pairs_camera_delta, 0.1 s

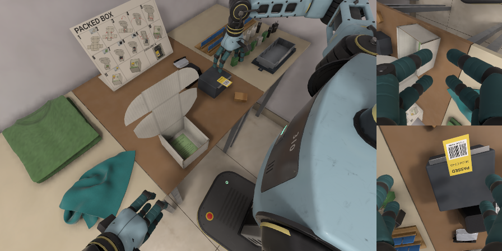R 176 -277 742, 4 50 87, -84 49 -24, 104, tips 19 -60 131, 19 60 131, -19 61 131, -19 -61 131. L -81 197 411, 36 -7 93, -41 89 23, 15, tips 19 16 131, 19 -15 131, -19 -16 131, -19 16 131. Base. Camera 654, -2 -51 -86

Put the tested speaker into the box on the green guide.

R: position x=-1 y=+0 z=+0 rotation rx=+0.0 ry=+0.0 rz=-0.1 grip=+1 thumb thumb_x=+0 thumb_y=+0 thumb_z=+0 index index_x=+0 index_y=+0 index_z=+0 middle middle_x=+0 middle_y=+0 middle_z=+0 ring ring_x=+0 ring_y=+1 ring_z=+0 | L: position x=-1 y=+0 z=+1 rotation rx=+0.0 ry=+0.1 rz=-0.1 thumb thumb_x=+0 thumb_y=+1 thumb_z=+0 index index_x=+0 index_y=+0 index_z=+0 middle middle_x=+0 middle_y=+0 middle_z=+0 ring ring_x=+0 ring_y=+0 ring_z=+0 | base forward=+28 left=-36 turn_left=+6.1
